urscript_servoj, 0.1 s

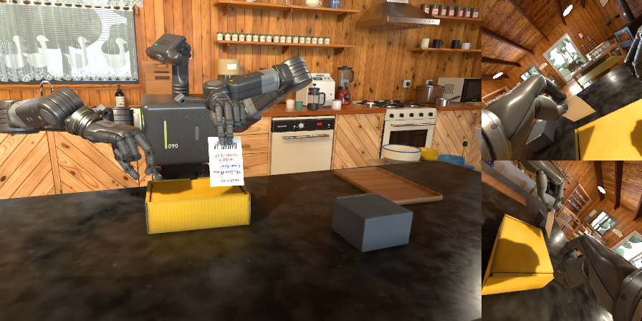R joints 115 54 -94 89 128 -42 -33, 600 -161 137, 23 36 -90, 49 76 43, 24, tips 15 27 124, 24 66 126, 6 66 125, -10 40 66, -21 39 60. L joints 135 24 -109 109 42 -71 98, 605 27 195, 62 -4 -79, -79 4 -62, 0, tips 15 -41 123, 23 -52 125, 6 -53 125, -10 -43 56, -22 -42 51. Torso joints 176. Base. Camera 1322 -163 353, -92 29 -27, 30 95 1
servoj([2.0119, 0.9416, -1.6329, 1.5588, 2.2332, -0.7364, -0.5747]) # right
rq_move(191) # right
set_thumb([0.015, 0.027, 0.124]) # right
set_index([0.024, 0.066, 0.126]) # right
set_middle([0.006, 0.066, 0.125]) # right
set_ring([-0.010, 0.040, 0.066]) # right
set_little([-0.021, 0.039, 0.060]) # right
servoj([2.3639, 0.4193, -1.9016, 1.9017, 0.7266, -1.2325, 1.7105]) # left
rq_move(255) # left
set_thumb([0.015, -0.041, 0.123]) # left
set_index([0.023, -0.052, 0.125]) # left
set_middle([0.006, -0.053, 0.125]) # left
set_ring([-0.010, -0.043, 0.056]) # left
set_little([-0.022, -0.042, 0.051]) # left
set_torso([0.176])
set_base([0.000, 0.000, 0.0000])

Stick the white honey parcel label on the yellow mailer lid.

servoj([2.0103, 0.9414, -1.6331, 1.5588, 2.2336, -0.7352, -0.5757]) # right
set_middle([0.006, 0.067, 0.125]) # right
set_ring([-0.010, 0.040, 0.065]) # right
servoj([2.3617, 0.2995, -1.8702, 1.8895, 0.7512, -1.3033, 1.7640]) # left
set_thumb([0.015, -0.053, 0.119]) # left
set_index([0.021, -0.043, 0.122]) # left
set_middle([0.005, -0.048, 0.121]) # left
set_ring([-0.010, -0.043, 0.055]) # left
set_little([-0.021, -0.042, 0.051]) # left
set_base([0.000, 0.000, 0.0002])
